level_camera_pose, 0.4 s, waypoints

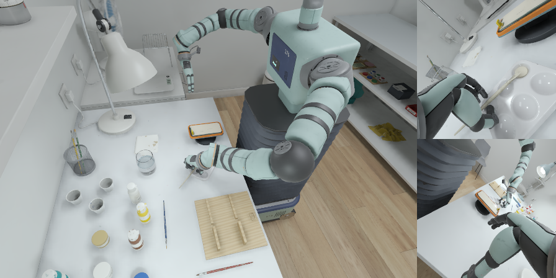R -70 630 947, 0 100 0, 22 0 -98, 81, tips 13 -16 101, 18 94 102, 3 95 103. L -32 747 517, 0 100 0, 87 0 -50, 9, tips 14 -23 90, 15 -54 91, 5 -37 57. Base. Camera 756, 3 73 68, 100 -4 0
R482657487500600500522500402081t500500500i500500500m500500500 L492687379500600500587500450009t500500500i500500500m500500500 B500500500

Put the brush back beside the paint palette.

Ri500501500 L492685379500600500587500450010t500501500i500498500m500500505
